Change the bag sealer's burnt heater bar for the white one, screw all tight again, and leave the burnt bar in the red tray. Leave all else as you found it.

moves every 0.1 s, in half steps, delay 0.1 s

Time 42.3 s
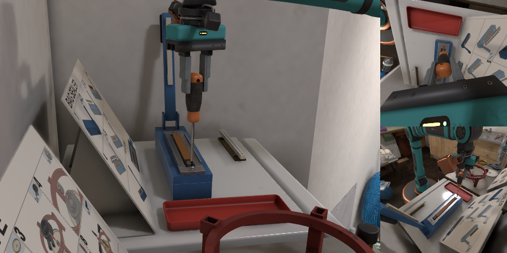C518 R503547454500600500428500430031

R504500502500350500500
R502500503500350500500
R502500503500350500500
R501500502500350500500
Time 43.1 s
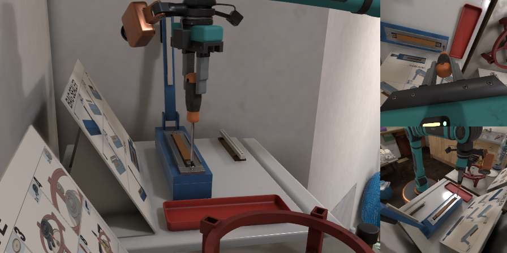C518 R503547455500600500575500433031

R500500500500350500500
R500500500500350500500
R499500498500350500500
R499500498500362500500
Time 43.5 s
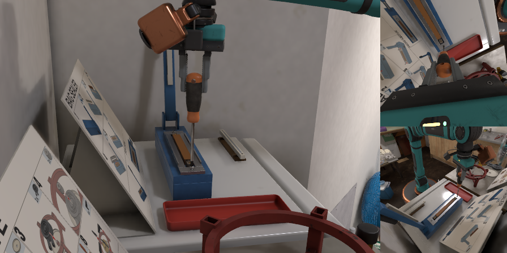C518 R502547455500600500600500509031

R502500499500400500500
R502500499
hold
hold
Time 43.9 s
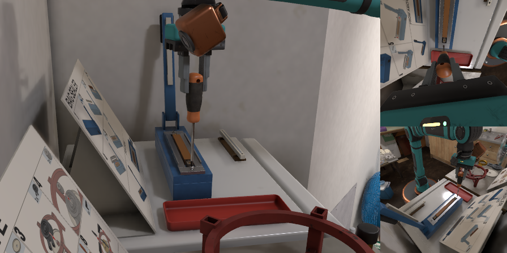C518 R502547455500600500587500550031

hold
R502498499
R503486500
R502472503500502500500
R499458524500522500500
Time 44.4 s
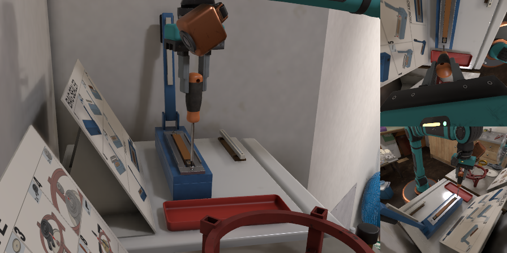C518 R502546455500600500586500550031

R493452549500546500500
R487456581501574502500
R483464602501594502500
R482472616501606502500
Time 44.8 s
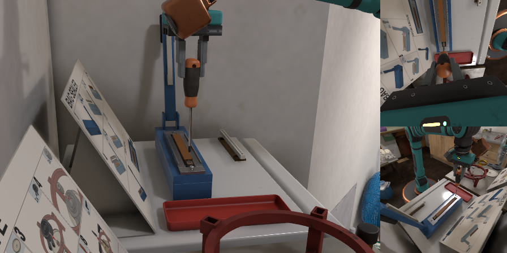C518 R500539465500600500598500520031

R481478622501610502500
R479484623504612502500
R481486622504612502500
R481490622504614502500
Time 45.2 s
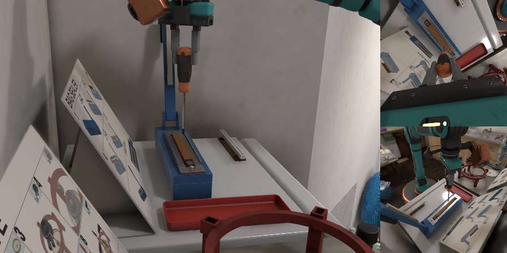C518 R497536485500600501591500459031

R480494620502614503500
R478498621502614503500
R480504617504610505500
R482510598502590503500
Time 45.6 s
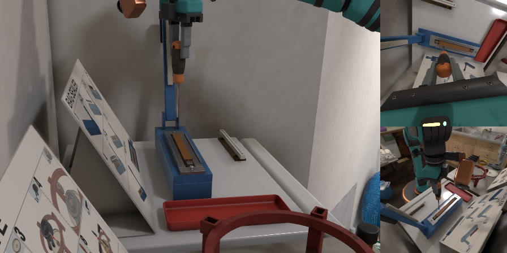C518 R493536504500600502549502413031

R490514571502568503500
R494516541501540502500
R499514518
hold
